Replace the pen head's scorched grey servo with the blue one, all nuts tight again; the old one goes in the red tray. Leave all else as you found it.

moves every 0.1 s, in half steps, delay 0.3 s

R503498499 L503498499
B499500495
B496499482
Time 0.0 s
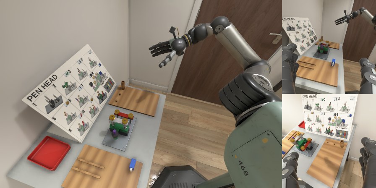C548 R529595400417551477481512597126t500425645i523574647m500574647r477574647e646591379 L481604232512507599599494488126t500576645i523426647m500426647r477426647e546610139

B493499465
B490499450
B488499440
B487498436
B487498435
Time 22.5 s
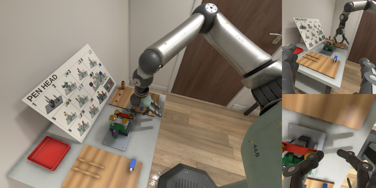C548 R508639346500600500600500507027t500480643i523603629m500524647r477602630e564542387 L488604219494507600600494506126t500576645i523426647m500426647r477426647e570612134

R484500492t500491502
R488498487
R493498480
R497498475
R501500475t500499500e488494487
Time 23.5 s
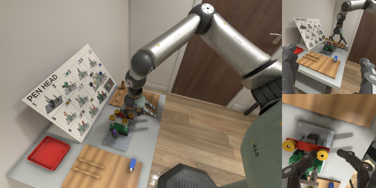C548 R502639343500600500600500507040t500466646i523603629m500524647r477602630e559542383 L488604219494507600600494506126t500576645i523426647m500426647r477426647e570611134

R513498471t500511498
R506498462t500512498
R483500478t500512497
R467500509t500505499
R475500544t500498500
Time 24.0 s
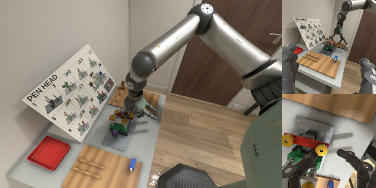C548 R503638340500600500600500507036t500470646i523603629m500524647r477602630e559542382 L488604219494507600600494506126t500576645i523426647m500426647r477426647e570611134

R499498553t500496501
R530498528
R542498490
R531498458
R509502448
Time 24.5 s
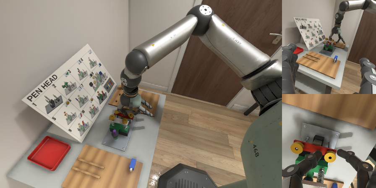C548 R500639346500600500600500507031t500475645i523603629m500524647r477602630e559542383 L488604219494507600600494506126t500576645i523426647m500426647r477426647e570611135

R482502468t500509499e472498468
R464498504t500506499e479498475
R475498544t500502500
R501500554
R530500528
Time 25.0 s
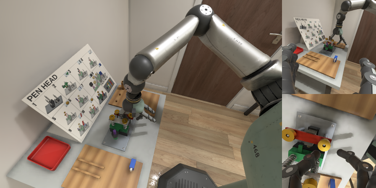C548 R499638339500600501600500507033t500474645i523603629m500524647r477602630e556542379 L488604218494506600600493506126t500576645i523426647m500426647r477426647e570612134

R542498490
R529498457
R509500448t500504499
R483502470t500509498
R466500506
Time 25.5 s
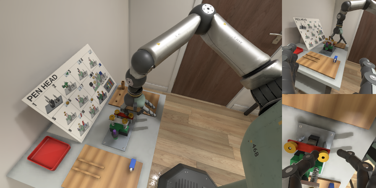C548 R503638342499600500600501507040t500467646i523603629m500524647r477602630e559542383 L488604219494507600600494506126t500576645i523426647m500426647r477426647e570612134

R475500544t500502500e500498500
R498498555
R529496530t500499500
R542498490
R529498457
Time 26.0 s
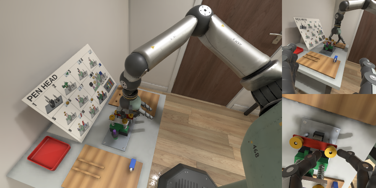C548 R498639345501600500600499507032t500474645i523603629m500524647r477602630e558542381 L488604219494507600600494506126t500576645i523426647m500426647r477426647e570612135

R509502448t500504499
R482502470t500509499
R466498506
R477500545t500502500
R500500556
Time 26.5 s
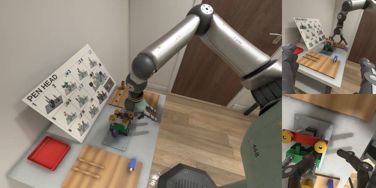C548 R501638338500600500600500507034t500472645i523603629m500524647r477602630e556542380 L488604218494506600600494506126t500576645i523426647m500426647r477426647e570612134

R530498528
R542496490e517492513
R529498457e495492492
R509502448e477498476
R482502470t500509498
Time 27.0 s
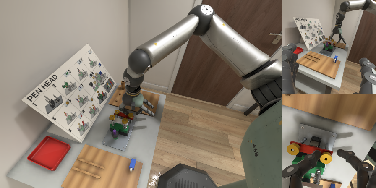C548 R502639346500600500600500507034t500473645i523603629m500524647r477602630e559543383 L488604219494507600600494506126t500576645i523426647m500426647r477426647e570612134

R464498505
R475500544t500502500
R500500556
R529498530
R542498490
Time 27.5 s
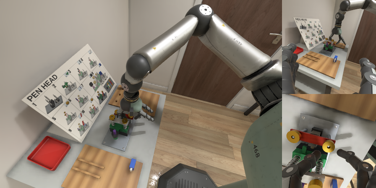C548 R498639342501600500600499507032t500474645i523603629m500524647r477602630e556542380 L488604218494507600600493506126t500576645i523426647m500426647r477426647e570611134

R530498456
R511500449
R487502472t500509498
R473500503
R481502521t500502499e496498494
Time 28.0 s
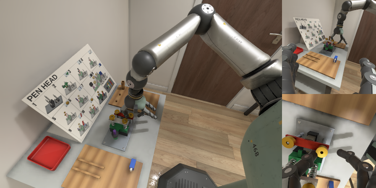C548 R503638339500600500600500507037t500470646i523603629m500524647r477602630e558542382 L488604219494507600600494506126t500576645i523426647m500426647r477426647e570611134

R495502526
R501500520t500499500
R502498511
hold
hold
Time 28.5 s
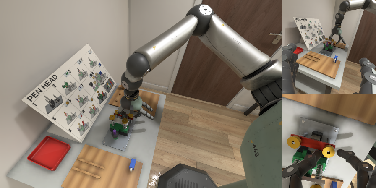C548 R499639342500600500600500507032t500475645i523603629m500524647r477602630e557542380 L488604219494507600600494506126t500576645i523426647m500426647r477426647e570612134

R504500501
hold
Rt500502500m500497500r500501499
Rt500504500m500495500
Rm500495500
R502498501500502500500t500504500m500495500
